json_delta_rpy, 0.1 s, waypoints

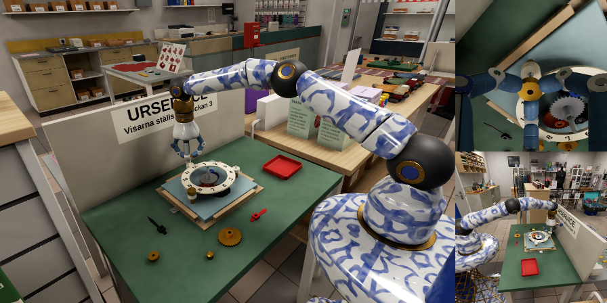R 667 148 85, 0 0 -100, -94 -35 0, 20, tips 0 -19 131, 16 9 132, -15 9 131. Base. Camera 11 580 549, 63 -60 -49, -70 -72 -2

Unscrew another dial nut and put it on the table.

{"arm": {"position": {"x": -86.1, "y": 83.6, "z": 10.0}, "rotation": {"roll": 0.1, "pitch": 0.3, "yaw": -56.5}, "grip": 0.04, "thumb": {"thumb_x": 0.0, "thumb_y": 6.5, "thumb_z": -3.5}, "index": {"index_x": -9.5, "index_y": -6.1, "index_z": -6.6}, "middle": {"middle_x": 8.6, "middle_y": -5.1, "middle_z": -5.2}}, "base": {"forward": 0.6, "left": -0.1, "turn_left": 0.0}}
